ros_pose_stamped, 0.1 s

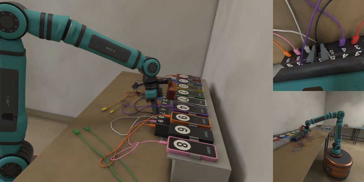R 678 115 41, 26 -7 -96, 26 97 0, 15. Camera 494 -807 513, 8 92 -37, 99 -5 10
pose: {position: {x: 0.6785, y: 0.1146, z: 0.0409}, orientation: {x: 0.129, y: 0.982, z: -0.017, w: 0.133}}
gripper: {position: 0.0149}

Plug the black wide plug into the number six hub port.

pose: {position: {x: 0.6791, y: 0.1143, z: 0.0416}, orientation: {x: 0.130, y: 0.982, z: -0.018, w: 0.136}}
gripper: {position: 0.0299}
